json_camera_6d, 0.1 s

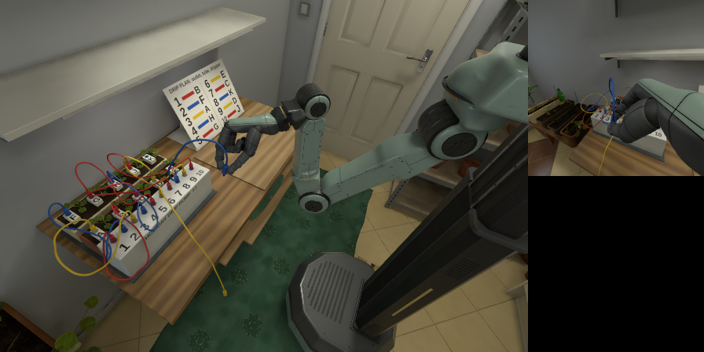R -92 -27 640, -43 90 12, -90 -43 7, 0, tips 20 44 148, 21 71 150, 8 54 76, -13 52 68. Base. Camera 1613, 9 -69 -72
{"arm": {"position": [-0.092, -0.027, 0.640], "rotation": [-0.111, 0.080, -0.991, -0.898, -0.434, 0.065], "gripper": 0.000, "thumb": [0.020, 0.044, 0.148], "index": [0.021, 0.071, 0.150], "middle": [0.008, 0.054, 0.076], "ring": [-0.013, 0.052, 0.068]}, "base": [0.000, 0.000, 0.000]}

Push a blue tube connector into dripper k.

{"arm": {"position": [-0.092, -0.027, 0.640], "rotation": [-0.111, 0.080, -0.991, -0.898, -0.435, 0.066], "gripper": 0.000, "thumb": [0.021, 0.056, 0.145], "index": [0.023, 0.058, 0.146], "middle": [0.008, 0.054, 0.076], "ring": [-0.013, 0.051, 0.068]}, "base": [0.003, 0.000, 0.000]}
